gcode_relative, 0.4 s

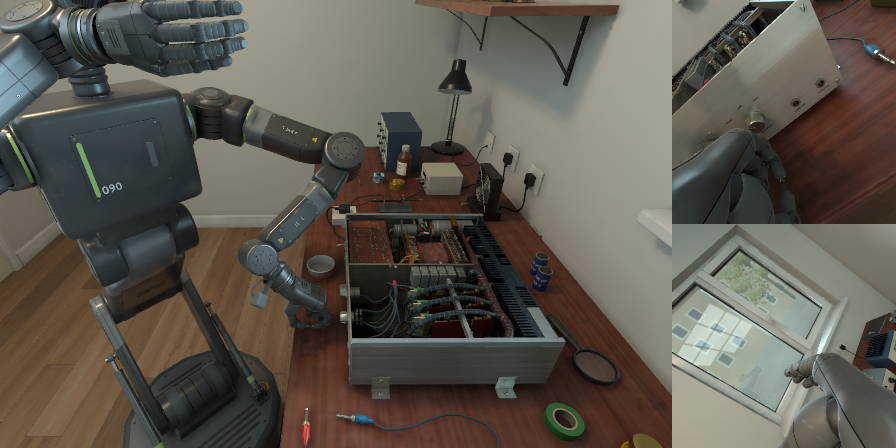R 387 74 664, 30 95 9, 96 -30 -2, 96, tips 15 -12 123, 21 106 124, 4 106 125, -13 107 122, -28 104 102. L 376 191 18, 0 -1 -100, -72 -70 0, 7, tips 18 -31 106, 18 -62 108, 6 -44 64, -10 -41 58, -22 -41 52. Camera 842 -183 684, -60 59 -54, 71 71 -1

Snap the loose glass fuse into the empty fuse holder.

T2 G91 G1 X-0.4 Y-0.4 Z0.7 A0.0 B0.0 C0.0 S0.0
